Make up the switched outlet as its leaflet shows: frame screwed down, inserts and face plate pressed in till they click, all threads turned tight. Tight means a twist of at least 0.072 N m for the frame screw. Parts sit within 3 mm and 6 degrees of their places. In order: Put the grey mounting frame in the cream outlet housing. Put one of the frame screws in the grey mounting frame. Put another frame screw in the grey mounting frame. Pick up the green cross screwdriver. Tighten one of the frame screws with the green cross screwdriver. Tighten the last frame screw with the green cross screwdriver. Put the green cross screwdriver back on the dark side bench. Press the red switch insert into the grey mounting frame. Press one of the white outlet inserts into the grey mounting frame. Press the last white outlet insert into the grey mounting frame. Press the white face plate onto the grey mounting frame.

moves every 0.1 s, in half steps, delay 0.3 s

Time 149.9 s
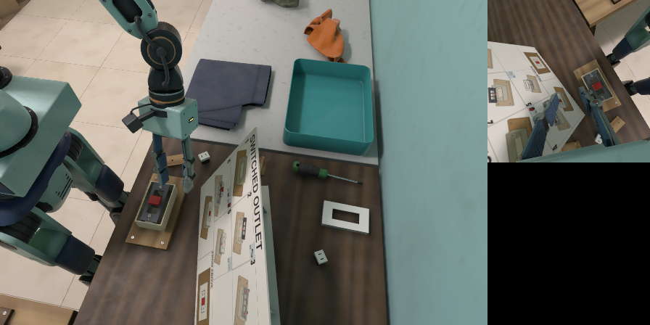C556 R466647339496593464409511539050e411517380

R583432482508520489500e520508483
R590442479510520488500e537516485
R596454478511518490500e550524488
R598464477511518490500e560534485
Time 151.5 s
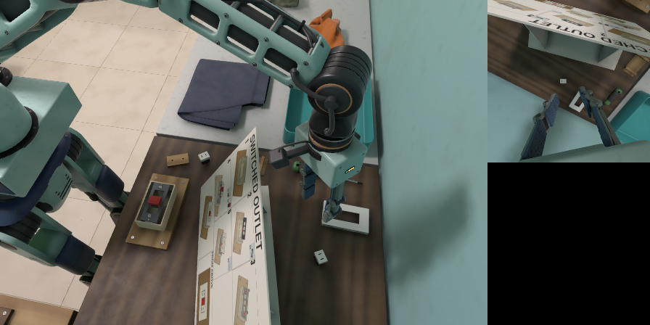C556 R537643321508599493449510586050e451552356

R515592481508516494500
R512578483508514494500
R507566487507510496500
R505554493
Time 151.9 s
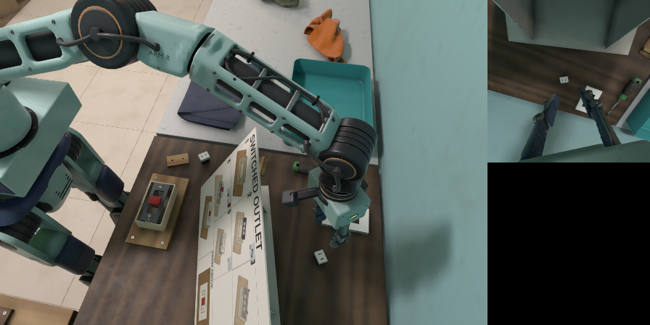C556 R544664316512599500462504592050e458569348

R503544496501502497500
R500528500
R498518501
hold
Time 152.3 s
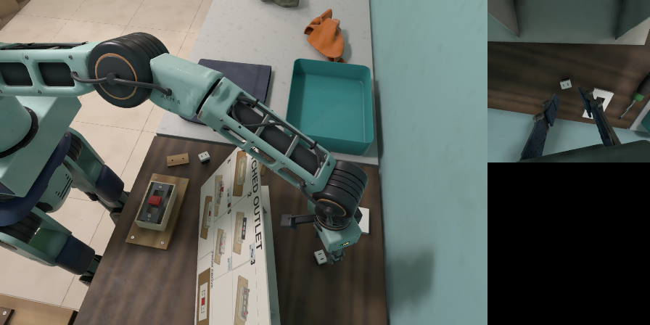C556 R546679313514599504469500595050e460581342

hold
hold
hold
hold
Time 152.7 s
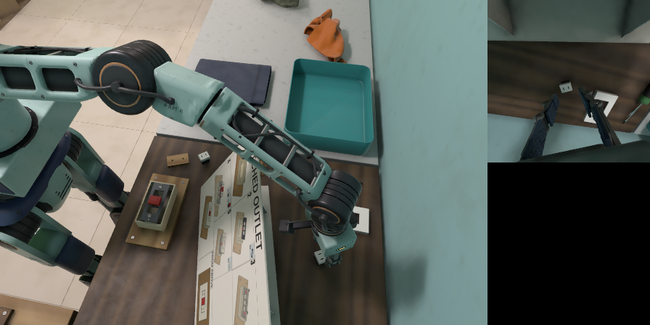C556 R546684313515599504469501595050e460582342

R499512494
R497522490
R496528493
R498526496500502500500
R499524498
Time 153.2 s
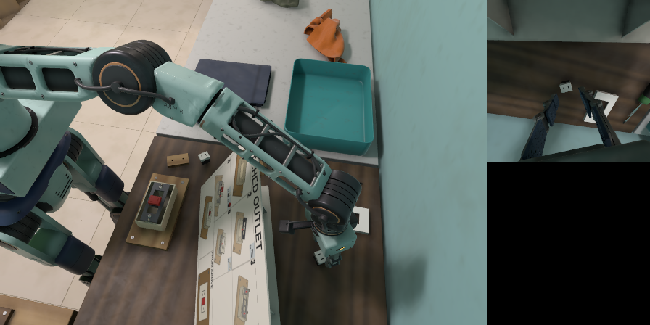C556 R546685312515599504469501595050e460583342

R501516497
R500508500
hold
R501500502500500500468
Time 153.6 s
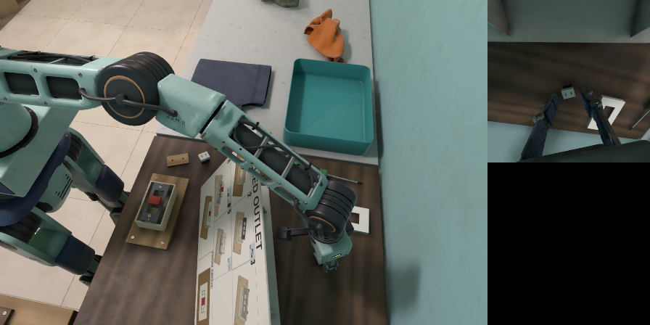C556 R546691311515599504470501595050e461588340

R500500500
hold
hold
hold
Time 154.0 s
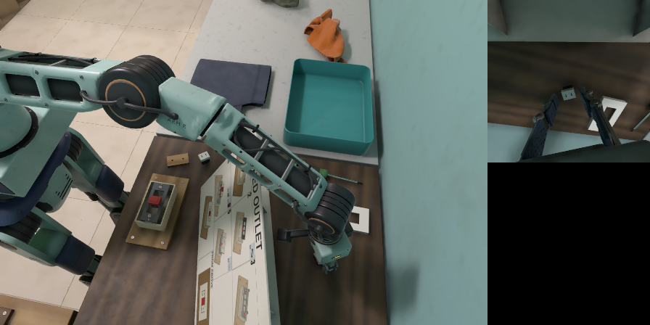C556 R546691311515599504470501595048e461588340

hold
hold
hold
R500488500
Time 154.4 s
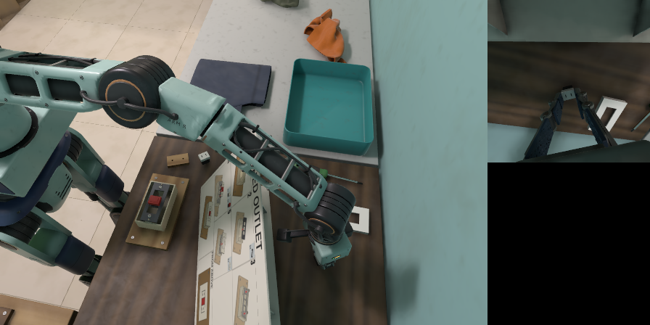C556 R546692311515599504470501595028e461588340

R500470500
R498446501
R498422501500498500500
R493404504501496502500
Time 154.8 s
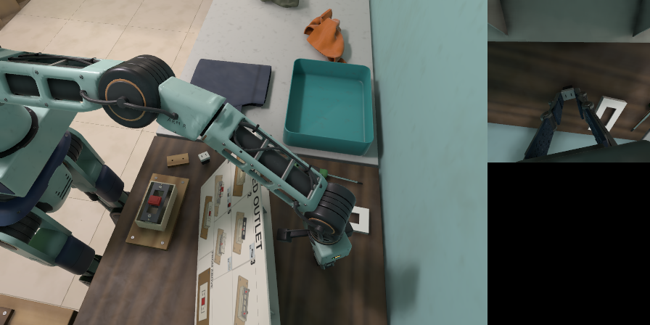C556 R546690311515599504470501595028e460586341

R484400508501494502500e486428521
R472400512499488503500
R463402516499484503500
R457404517499482503500
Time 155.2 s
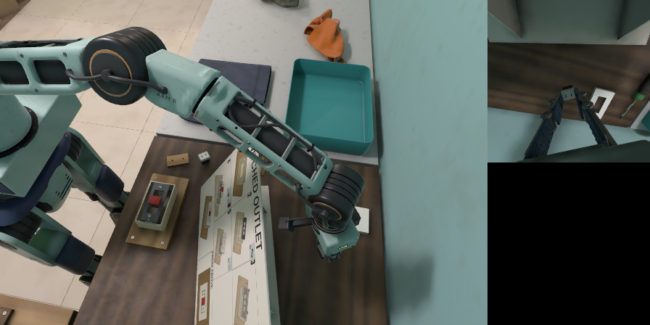C556 R545675312515599505469500595028e459575342

R455408518499480503500
R454408519499478503500
R454408519500478504500
R454408519500480504500
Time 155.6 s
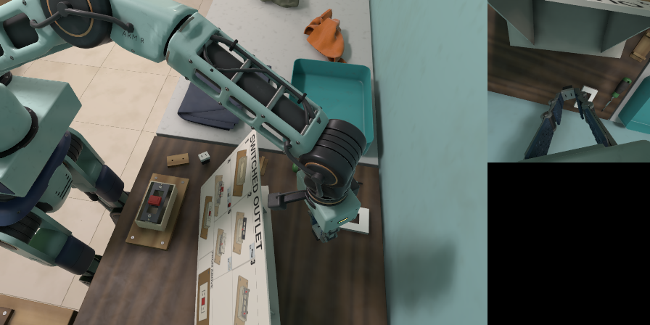C556 R536650315514599506457501590028e450551349

R451408518499480503500
R443416520499478503500e448440517
R432426521499478503500e442442518
R419446521499478503500e431440515
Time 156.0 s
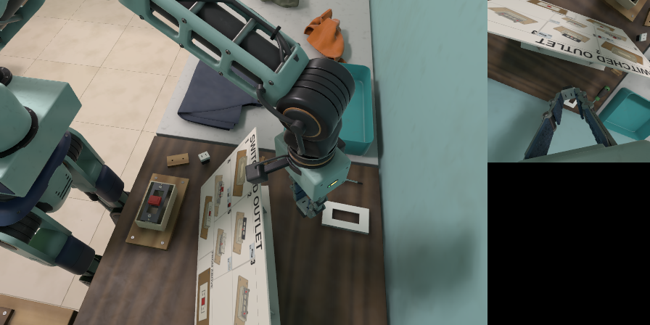C556 R527632319513599507445501583028e442539351

R407468520502478504500e425440511
R402498519502478504500e429448507
R404522519501478502500e436460506
R411544518499478503500
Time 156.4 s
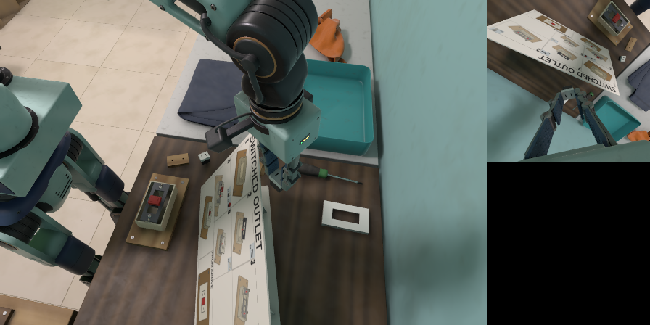C556 R512616324511599508432502573028e428525355

R415558518499480503500
R417566518501480502500
R419566517501480502500
R421566518501480502500
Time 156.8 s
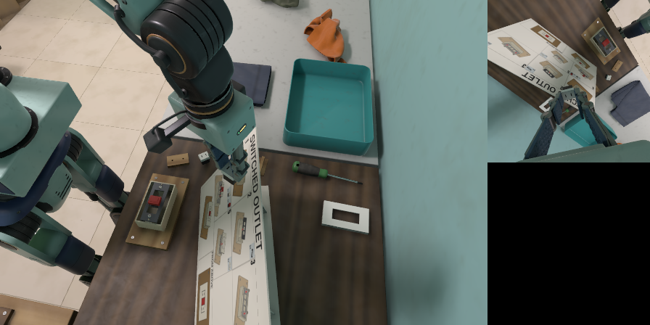C556 R489622328509599510419501559028e411514356

R423568517501480502500
R425572516500480500500
R427574515500480500500
R429576514500480500500
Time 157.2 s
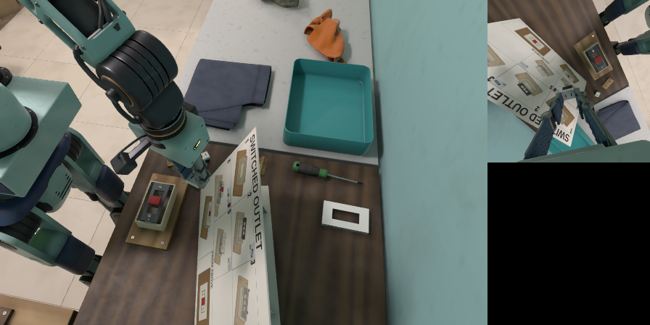C556 R471637332506599512411500546028e406512354

R431576515500480500500
R433572514501482502500
R441562512501484502500
R449558510502486499500
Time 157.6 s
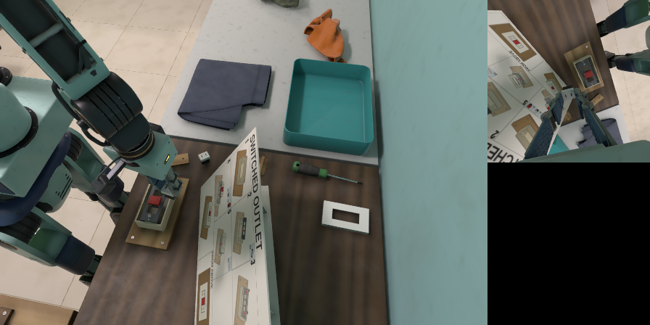C556 R457651335505599513406500533028e407512352

R461550507502490499500
R478544505500494500500e531522473
R492538502
R496526502500498500500
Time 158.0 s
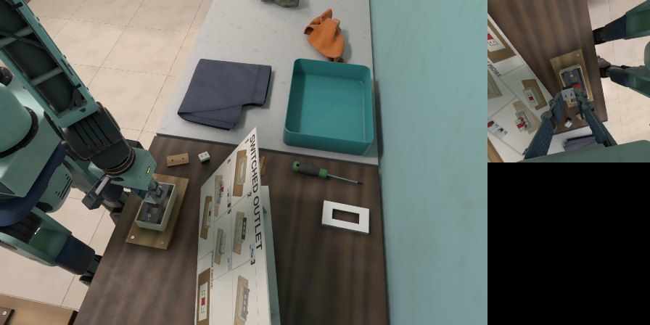C556 R444666338503599515402500521028e413516346

R500514500
R500506500
hold
hold
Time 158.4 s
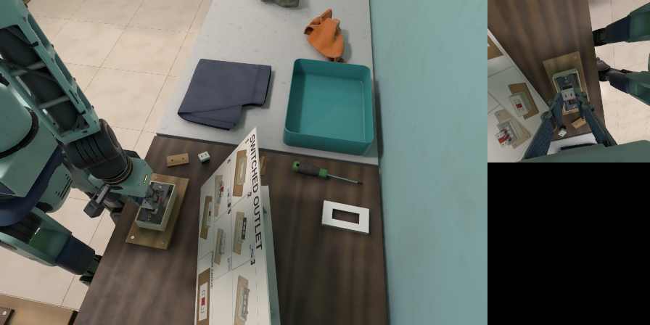C556 R441674339502599515402500518028e419520340

R499500498
hold
hold
hold
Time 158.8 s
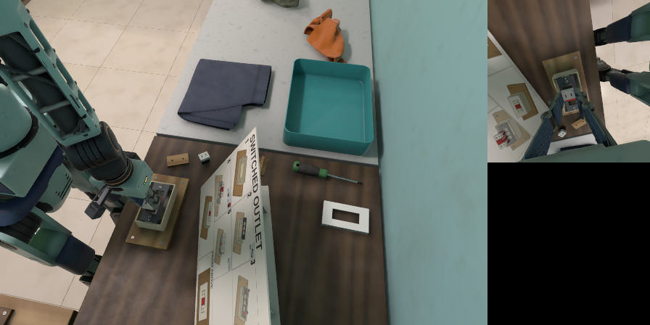C556 R441675338503599515402500518028e419521339

R501504502
R499508503
R499512503
R499512503
R501512502
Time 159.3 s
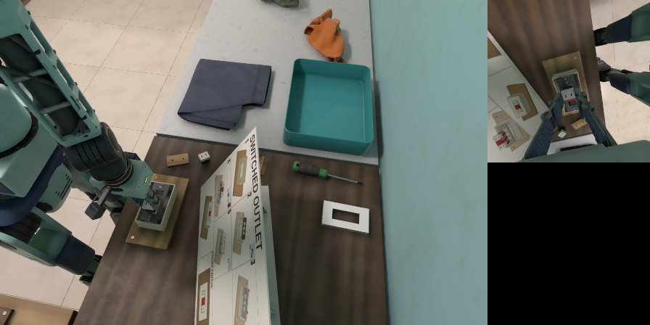C556 R441676339503599515402500518028e420521338

R501514502
R500518500
R500520500
R500522500
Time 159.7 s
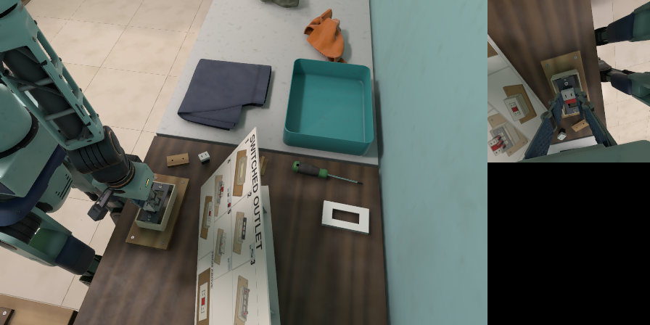C556 R440679339503599515402500518028e422524335

R500520500
R500522500
R500526500
hold
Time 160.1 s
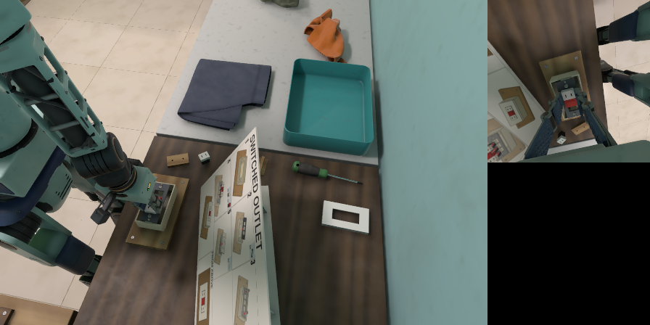C556 R440682339503599516402500517028e424526330

hold
R500516500
R502506499
R500500500
R500498500
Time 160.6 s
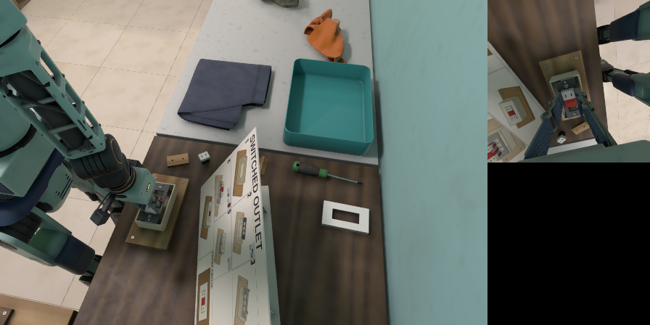C556 R440682339503599516402501517028e424526329

hold
hold
hold
R500500500500500500516
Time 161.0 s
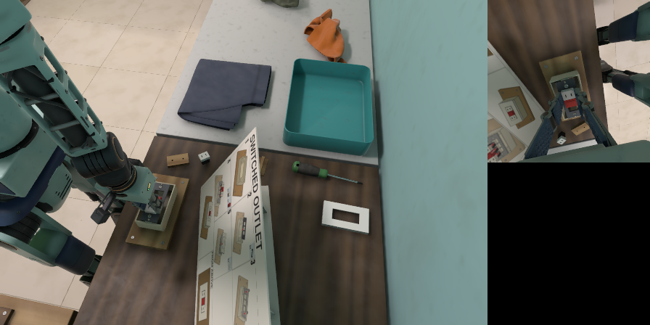C556 R440682339503599515402500517028e424526331

hold
hold
hold
hold
hold
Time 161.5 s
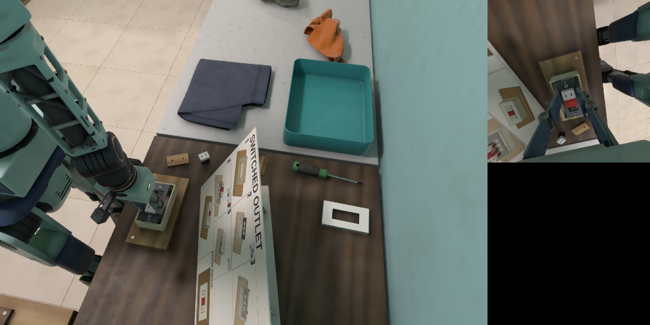C556 R440682339503599515402500517043e424526331

R499502494
R499502489500500500474
hold
hold
hold
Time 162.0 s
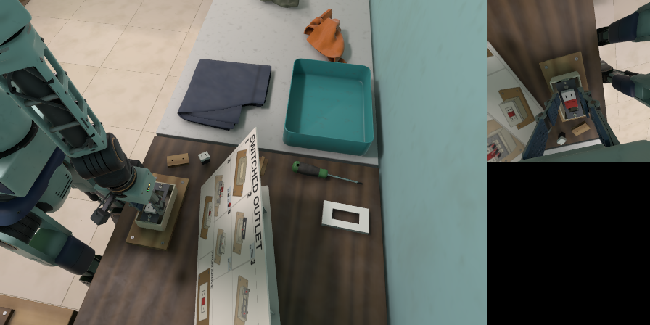C556 R440682338503599515402500517042e424526330

hold
hold
hold
hold
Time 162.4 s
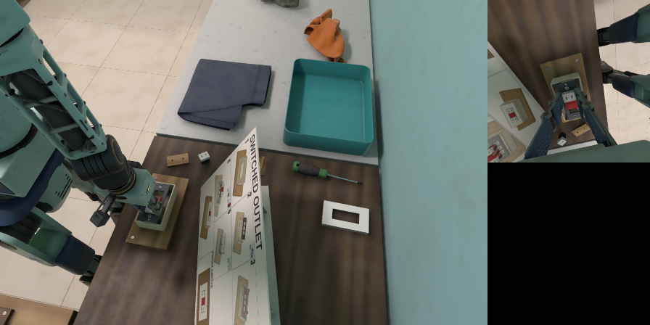C556 R440682338503599515402500517028e424526330

R500506500
R500510500
R500514500
R500520500
R500522500
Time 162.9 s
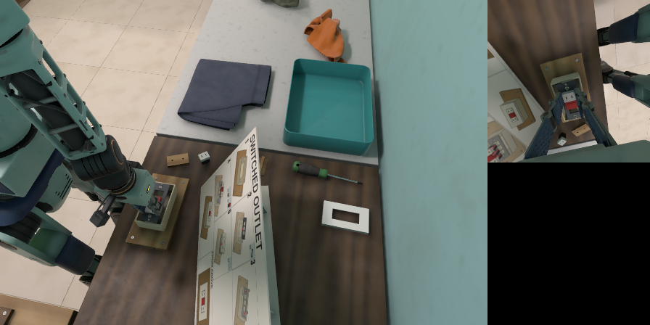C556 R440682338503599515402500517028e424526330

R500524500
hold
hold
R500514500
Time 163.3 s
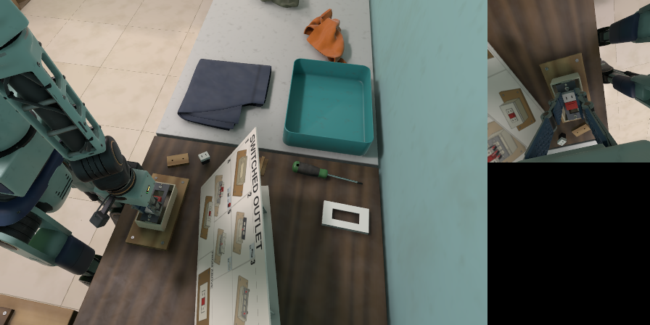C556 R440682338503599516402500517028e424527329

R501506502
R501500502
R500498500
R500496500
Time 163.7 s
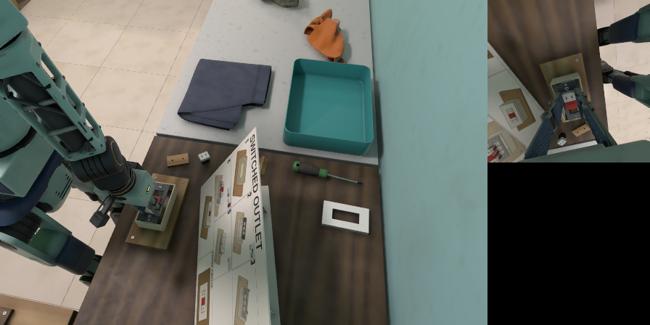C556 R440682338503599516402500517028e424527329

hold
hold
R500498500
R500500500498500501516
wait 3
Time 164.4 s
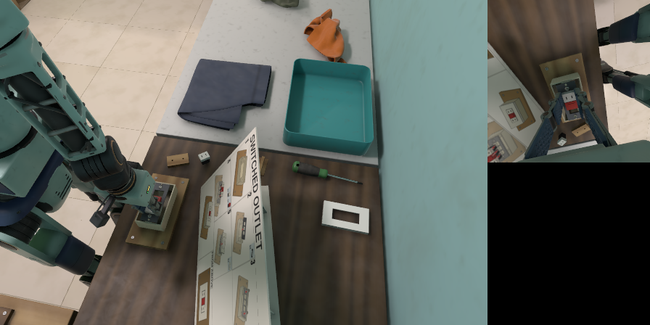C556 R440682338503599515402500518028e423526329

hold
hold
hold
hold
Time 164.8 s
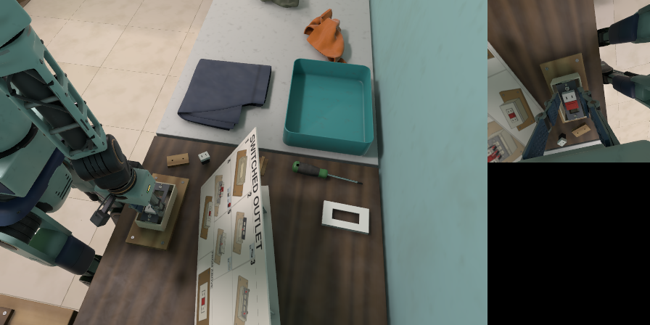C556 R440682338503599515402500517044e424526330

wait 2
R500490500
R502476504500500500506
R511468521499492498500
R524470542497484499500
R539484563493476499500
R550498580490468498500
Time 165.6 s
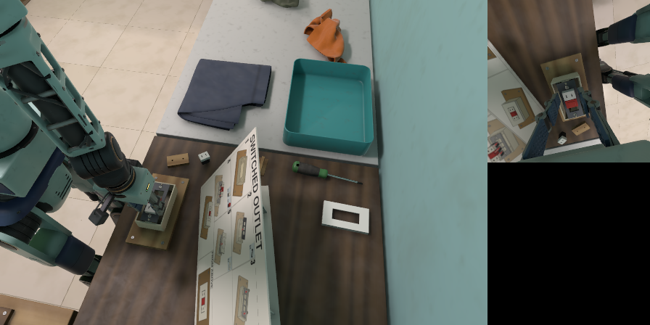C556 R441679338503599515401500517049e421523336

R552506588490466498500
R552506588492466497500
R551504586492466497500
R551504586493466499500
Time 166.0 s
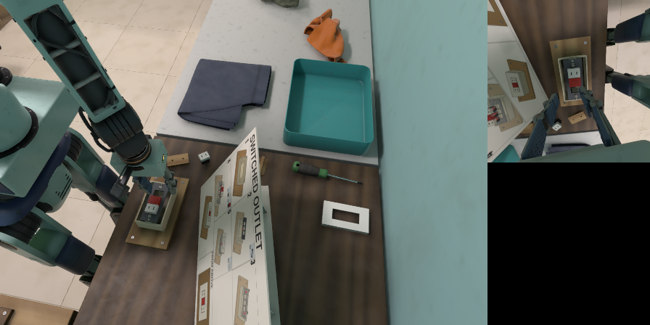C556 R450676353501600510400502496050e425522356

R549504583493468499500e504522588
R544504574493470499500e501522578
R535508561496476500500e503522559
R528514546496482500500e507524541
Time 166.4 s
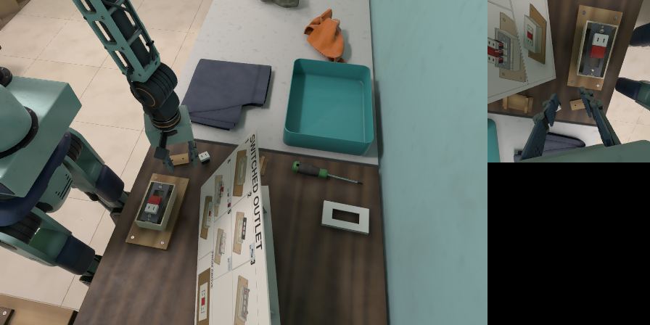C556 R461677373500600503404501470050e427527376

R516522528497488499500e514522522
R506528512e520520508
R503524501e518516500
R501516497e513510498
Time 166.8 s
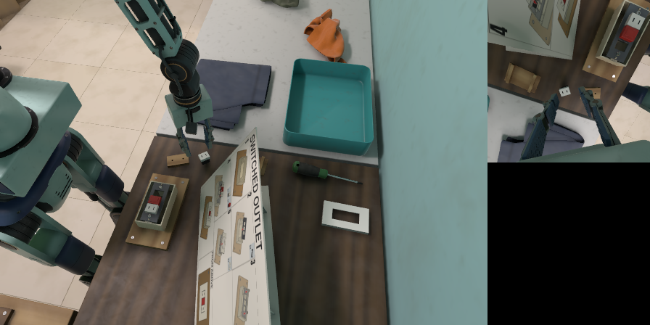C556 R468679384499600499410499456050e428531386

R500508500e505504497
Re501502497
hold
hold
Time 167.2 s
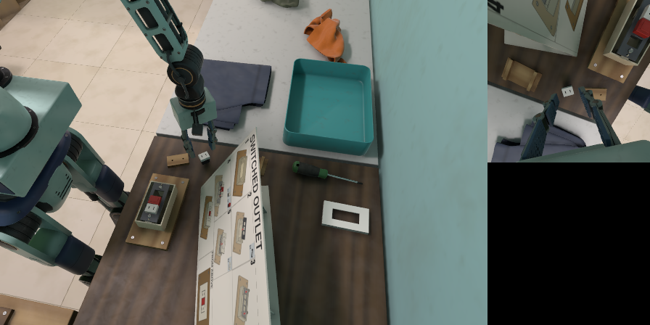C556 R469684385500600499411499454050e432534387

hold
R499510503502498499500
R500522504
R502528504
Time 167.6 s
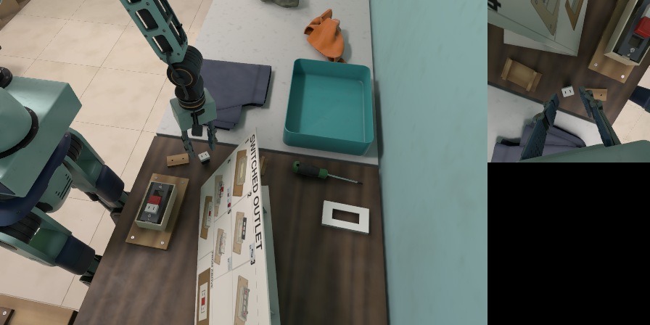C556 R469684385500600499411500454050e432534387

R502528504
R500522500
R502514499
hold
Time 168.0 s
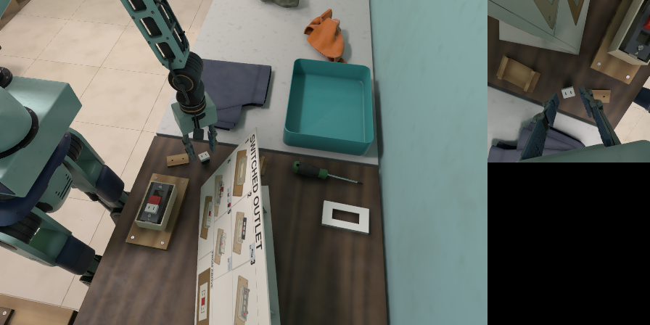C556 R469689386500600500412500453050e434537386

hold
R498500501500500500468
hold
R500500500
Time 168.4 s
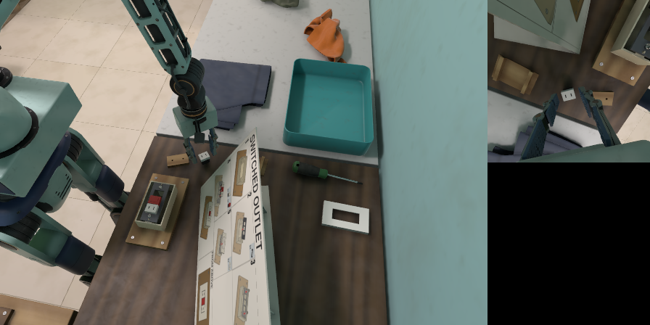C556 R469692386500600500412500453050e437540386

hold
hold
hold
hold
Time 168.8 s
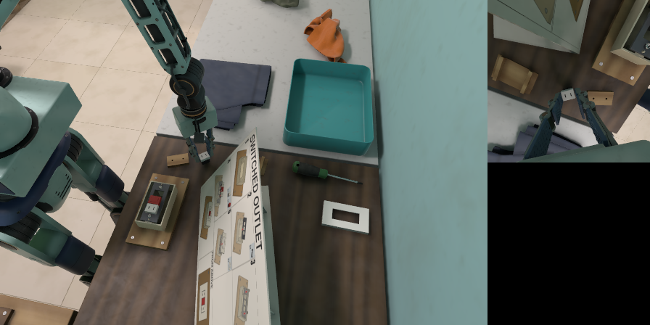C556 R469692386500600500412500453028e437540386

hold
R500488500
R500472500
R498448501
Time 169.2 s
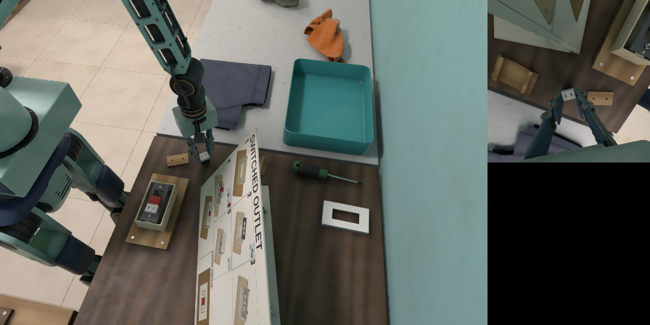C556 R469692386500600500412500453028e437540386

R499428498e451450500
R487418484501508502500e441444494
R474424466501518502500
R458452443498530501500
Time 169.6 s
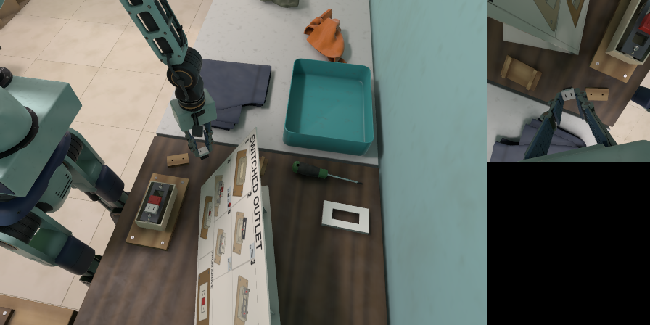C556 R469681386501600500412501453028e429532386

R444482425498540501500
R440496418499544503500
R440500418499544503500
R442500422498542501500
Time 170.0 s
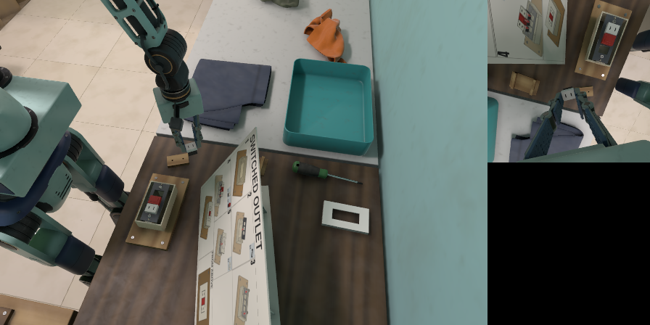C556 R462670377501600500405501469028e420523382

R449500430498538501500
R457502441498532501500e498494474
R465510453498526501500e505500479
R479520472498516501500
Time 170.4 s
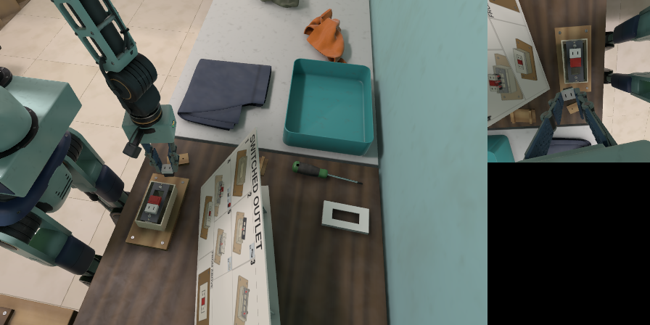C556 R449669359500600500400500502028e417519372

R492530488
R498526496
R500516500
hold
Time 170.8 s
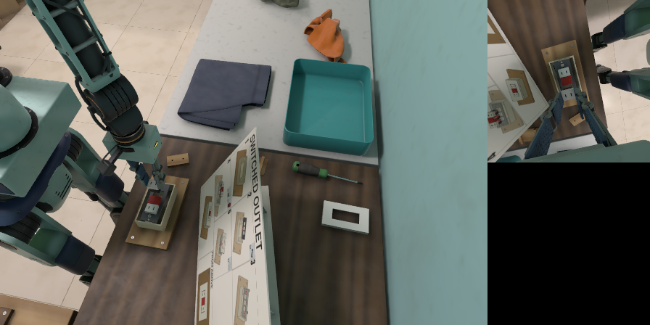C556 R442673351500600499402500518028e420519365

hold
hold
R500500500
hold
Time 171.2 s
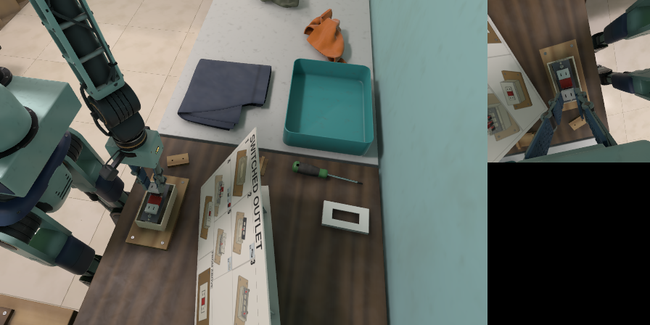C556 R442675351500600499402500517028e422521363

hold
R501504502
R502508504
R503510501
R502512499503500501500
R500512500
R500514500
